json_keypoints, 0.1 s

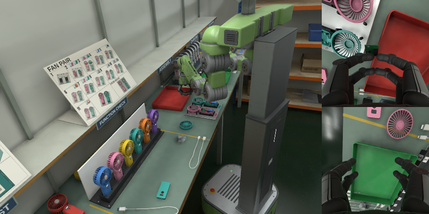R 493 -432 114, -1 0 -100, 81 59 -1, 90, tips 19 -53 147, 18 54 146, -18 53 146, -18 -53 147. L 495 -38 79, 0 0 -100, 77 63 0, 4, tips 18 10 131, 18 -10 131, -18 -7 130, -18 6 130. Base. Camera -529 1109 913, 65 -56 -51, -70 -71 -10
{"right": {"points": [494.9, -432.4, 234.4, 448.7, -464.6, 114.9, 538.3, -399.9, 113.9], "thumb": [18.6, -52.9, 146.6], "index": [18.4, 53.6, 146.3], "middle": [-18.4, 53.3, 146.5], "ring": [-18.4, -52.8, 146.5]}, "left": {"points": [495.5, -37.5, 199.1, 504.3, -30.3, 79.0, 485.8, -45.5, 79.1], "thumb": [18.3, 9.7, 130.7], "index": [18.4, -10.3, 130.5], "middle": [-18.4, -6.6, 130.2], "ring": [-18.4, 6.1, 130.2]}, "base": [0.0, 0.0, 0.000]}

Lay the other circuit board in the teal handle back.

{"right": {"points": [488.9, -431.9, 237.8, 443.3, -464.3, 118.1, 533.0, -399.6, 117.5], "thumb": [18.3, -53.7, 146.6], "middle": [-18.4, 53.0, 146.5], "ring": [-18.4, -53.1, 146.5]}, "left": {"points": [489.7, -37.0, 202.1, 497.6, -31.2, 82.1, 482.1, -43.9, 82.2], "thumb": [18.3, 6.9, 128.9], "index": [18.4, -6.9, 128.4], "middle": [-18.4, -4.1, 128.7], "ring": [-18.4, 3.6, 128.7]}, "base": [-40.1, 1.6, 0.002]}
